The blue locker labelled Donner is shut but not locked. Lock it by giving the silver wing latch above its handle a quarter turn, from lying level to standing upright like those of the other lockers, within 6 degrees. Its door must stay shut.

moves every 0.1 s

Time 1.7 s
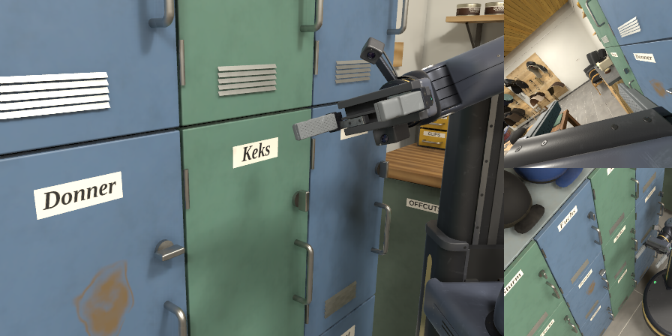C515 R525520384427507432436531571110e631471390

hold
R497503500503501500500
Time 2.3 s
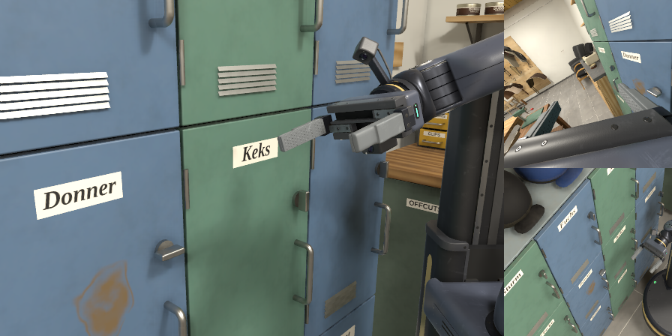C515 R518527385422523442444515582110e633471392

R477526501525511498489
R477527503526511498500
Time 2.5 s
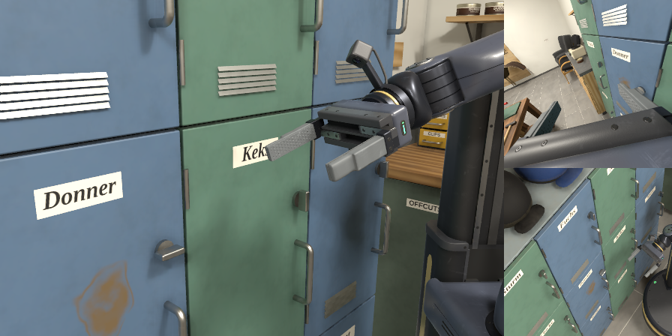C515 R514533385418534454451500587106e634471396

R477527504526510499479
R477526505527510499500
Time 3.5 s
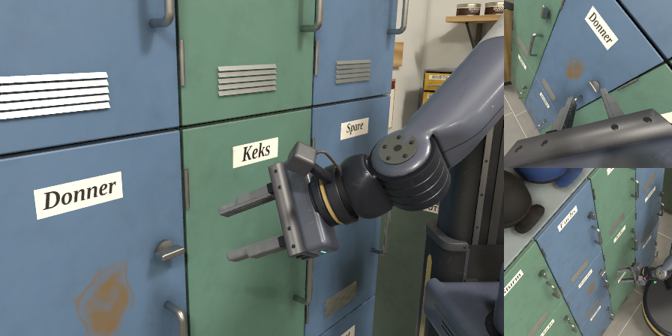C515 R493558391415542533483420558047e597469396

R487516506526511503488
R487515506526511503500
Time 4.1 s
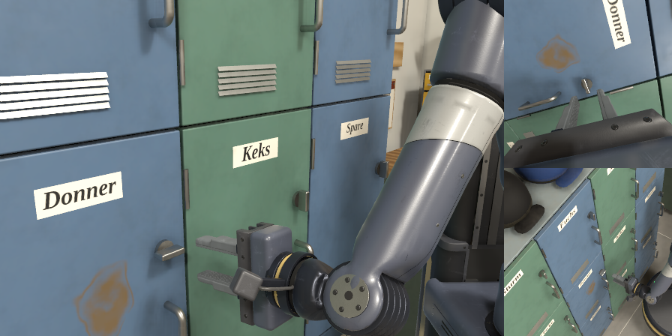C515 R485567395425508566497401510036e564485375

R493507506513506503500
R496503504508504502500
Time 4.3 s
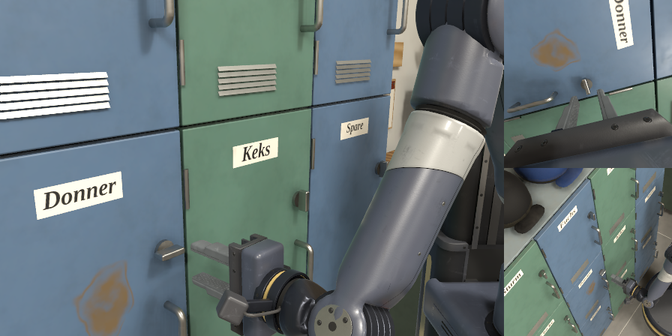C515 R483569396428502569500400502036e558490372

R499501502
hold
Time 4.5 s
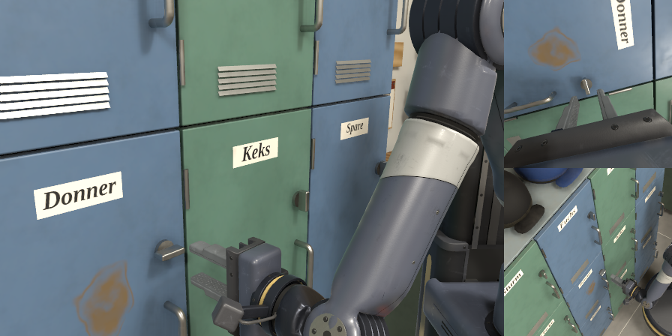C515 R483569396429500570500400500036e556492371

hold
hold
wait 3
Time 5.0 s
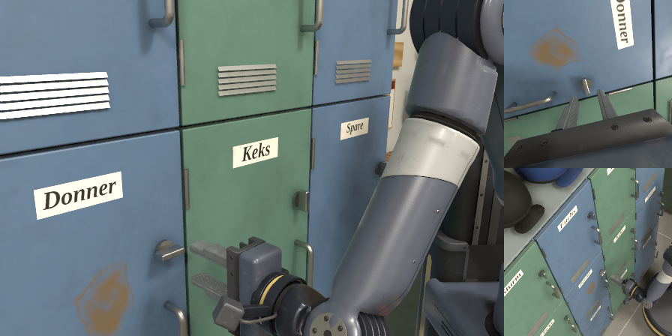C515 R483569396429500570500400500036e556492371

R494500506
R488501511
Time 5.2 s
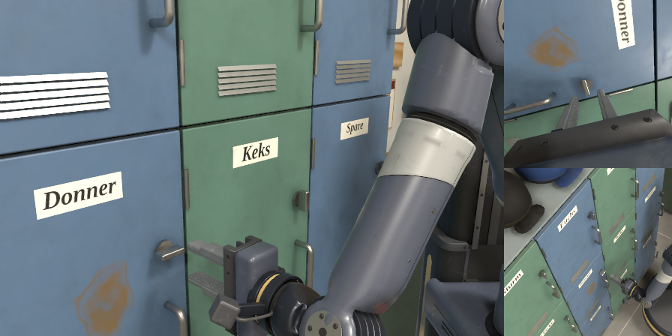C515 R481569398429500570500400500036e556492372

R484502515
R482502516500500500494
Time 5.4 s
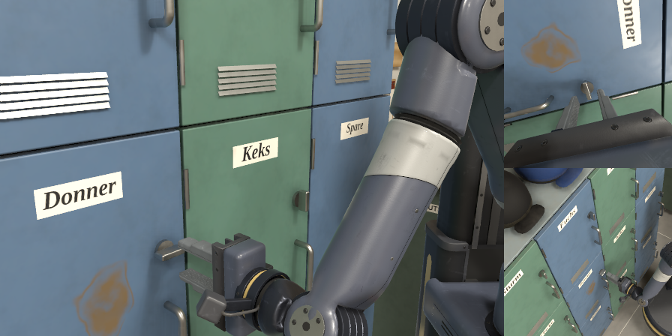C515 R478570401429500570500400500036e554493374

R483501515
R487500512500500500493
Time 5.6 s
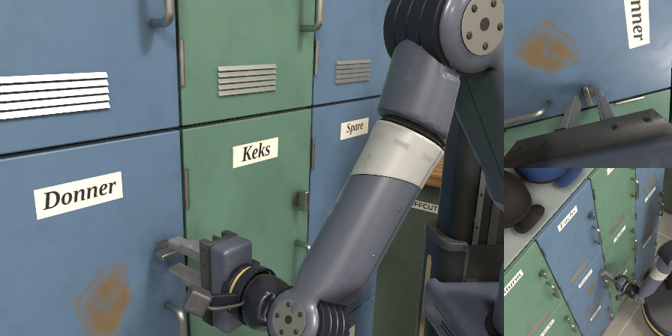C515 R474570404429500570500400500026e551494376

R492500508
R495500505
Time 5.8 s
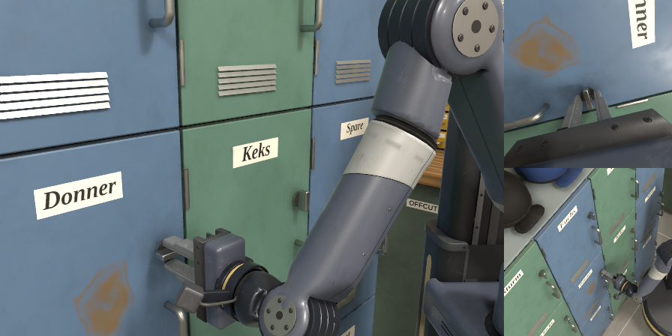C515 R472570406429500570500400500025e550495378

hold
hold
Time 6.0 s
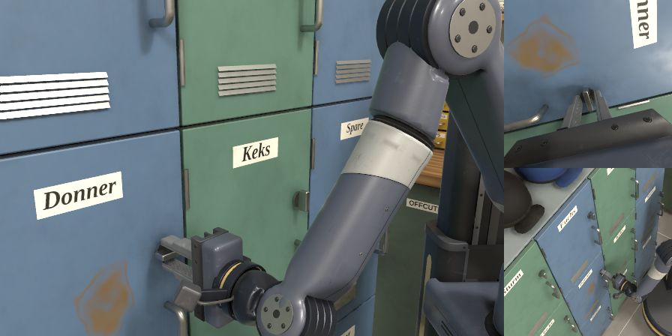C515 R472570406429500570500400500025e550495378

R501499500500500500475
hold
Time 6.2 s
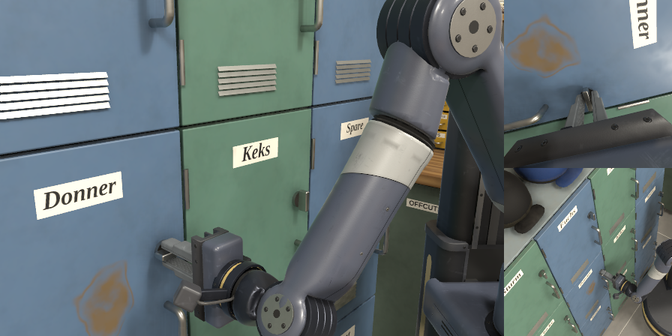C515 R472570406429500570500400500012e550495378

hold
hold
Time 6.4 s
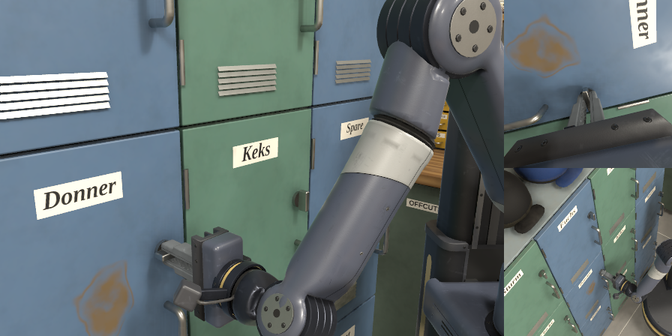C515 R472570406429500570500400500010e550495378

hold
hold
R501500500506500494500
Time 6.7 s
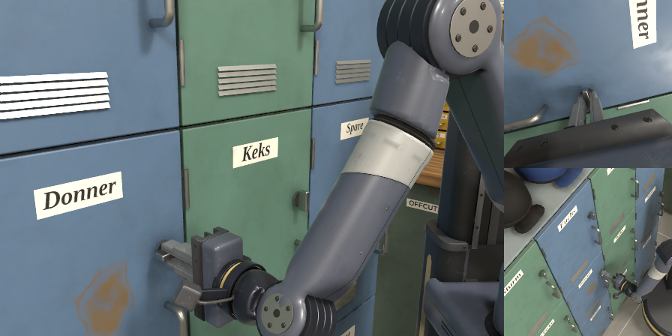C515 R472570406429500570499400499010e550495378

R501500500514500487500
R501500500523500478500
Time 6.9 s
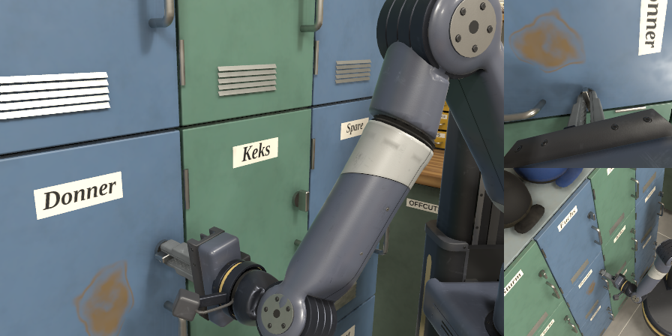C515 R472570406429500570487402486010e550495378

R501500500531500470500
R501500500535500466500
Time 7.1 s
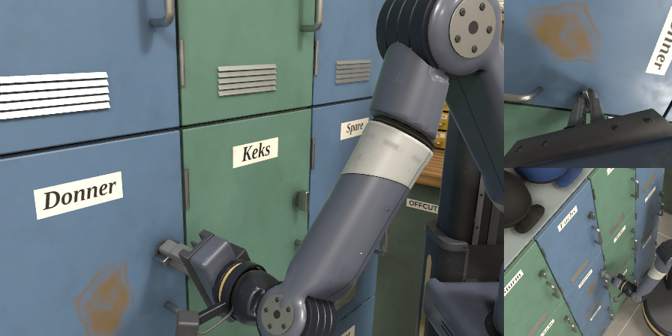C515 R472570406429499570465414464010e550495378

R501500500536500465500
R501500500536500465500
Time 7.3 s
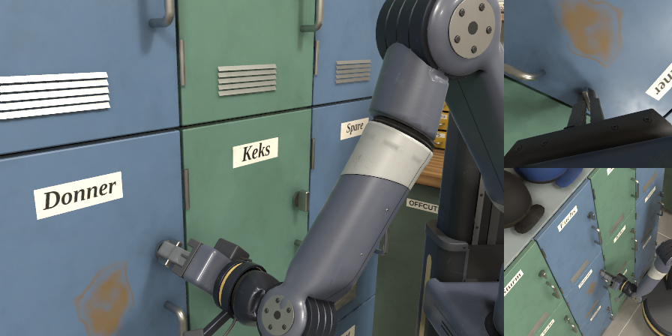C515 R472570406428499570446438444010e550495378

R501500500535500465500
R501500500530501469500
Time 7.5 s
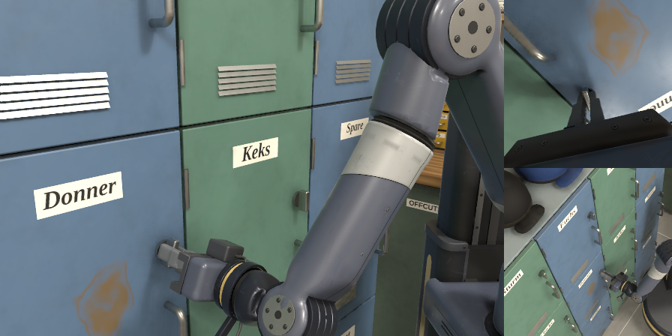C515 R472570406428499570434468432010e550495378

R501500500525501474500
R501500500518501482500
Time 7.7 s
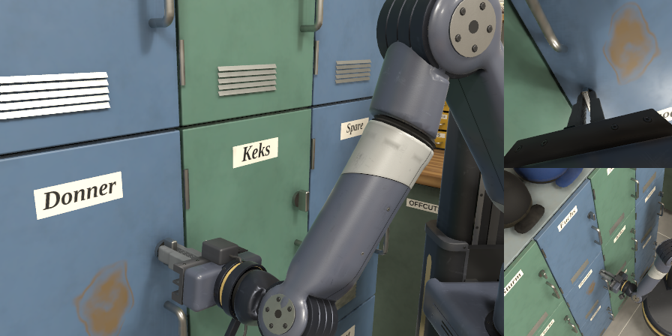C515 R472570406428500570431492428010e550495378

R501500500511501489500
R501500500505501494500
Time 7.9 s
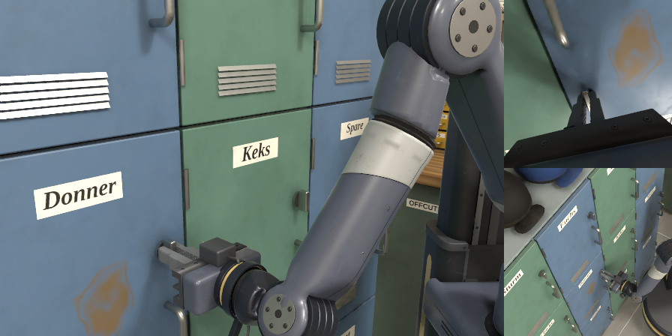C515 R472570406428500569431500428010e550495378

hold
hold
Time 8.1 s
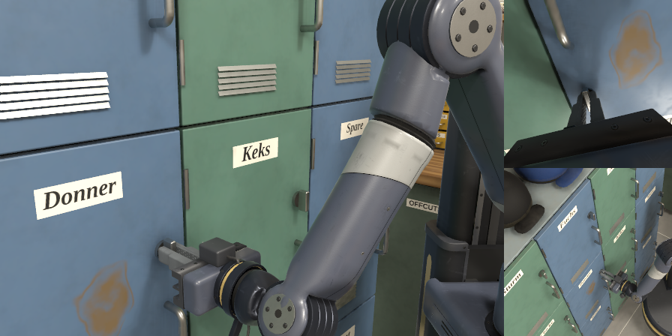C515 R472570406428500570430500428010e550495378

R501500500501501498514
hold
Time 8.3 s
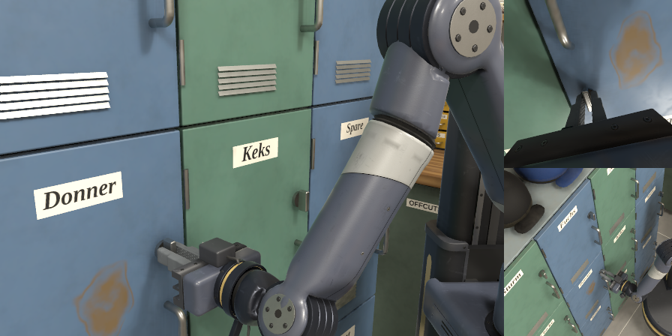C515 R472570406428500570430501428019e550495378

hold
hold
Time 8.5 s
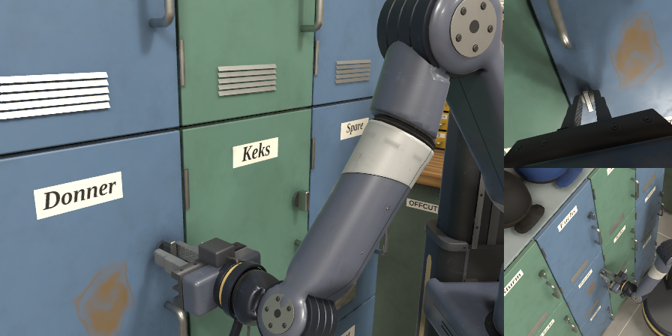C515 R472570406429500570430502429024e550495378

R502499500500500500516
R506499496
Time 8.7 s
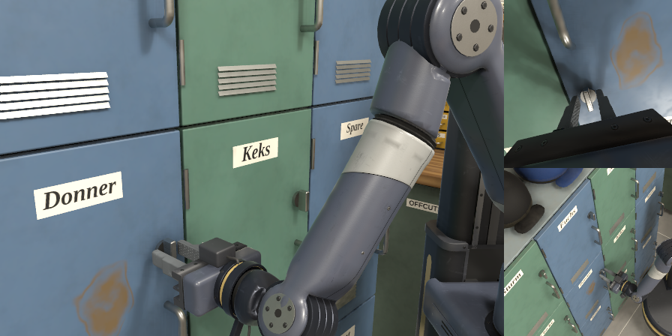C515 R472570406429500570430502429037e550494378

R512499489500500500521
R522500479
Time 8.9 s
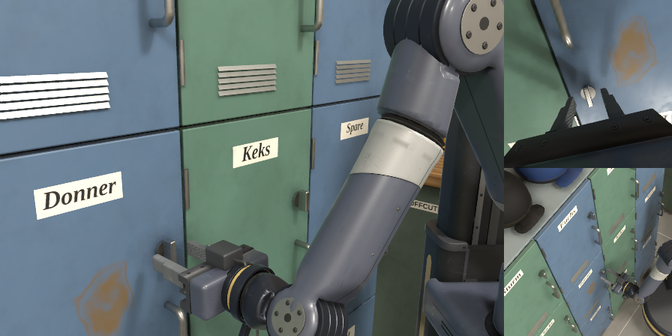C515 R475570403428500570430502428053e552494377

R530500472500500500511
R535499467
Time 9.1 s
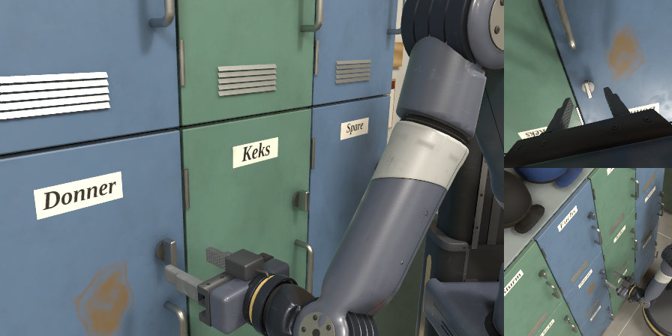C515 R483570396428500570430502428060e555493372

R535499468
R529499474
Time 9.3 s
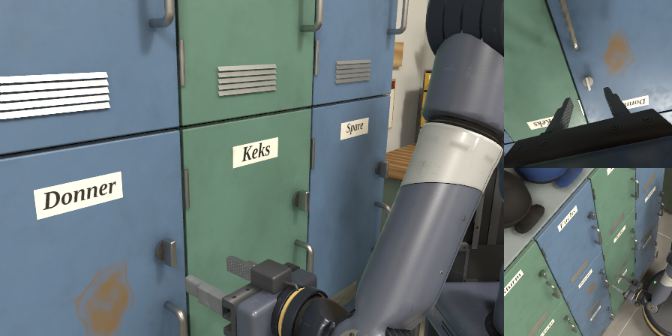C515 R490570389428501570430502428060e559492367

R520499482
R511500491
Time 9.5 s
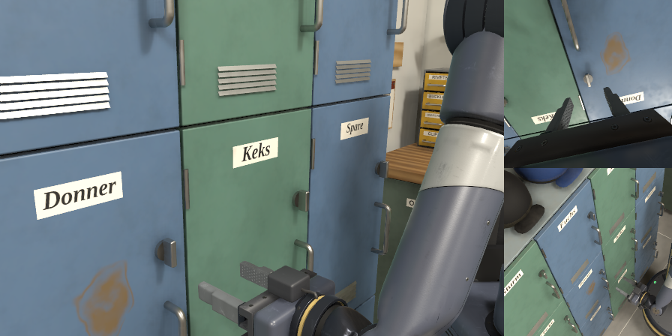C515 R493570385428501570430502428060e561492364

hold
hold
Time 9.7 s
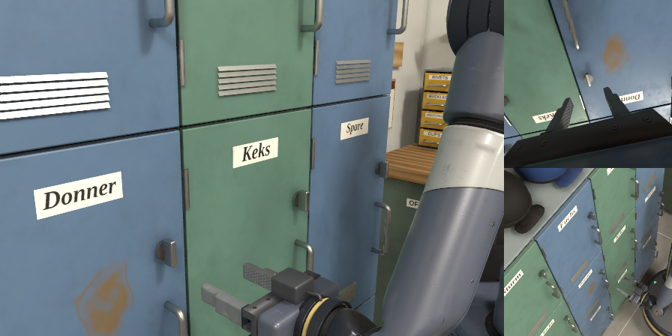C515 R494570385428500570430502428060e562492364

hold
hold
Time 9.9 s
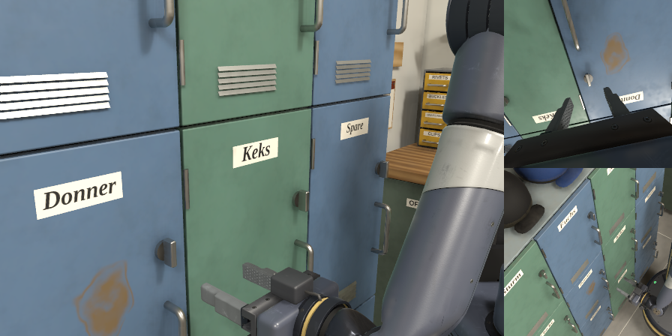C515 R494570385428500570430502428060e562492364

hold
hold
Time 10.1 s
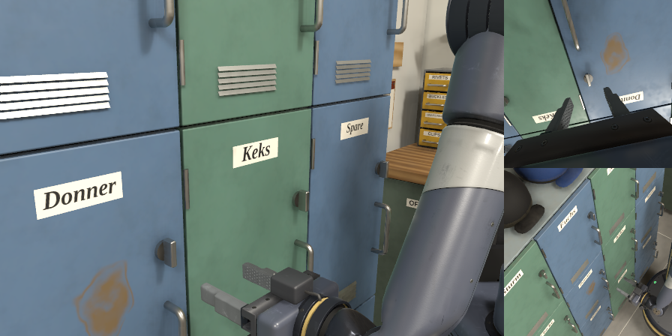C515 R494570385428500570430502428060e562492364

hold
hold
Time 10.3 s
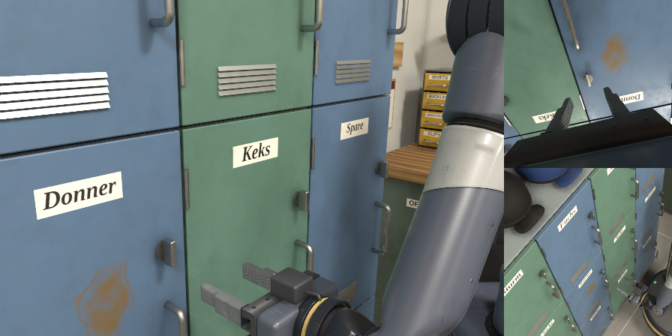C515 R494570385428500570430502428060e562492364

done
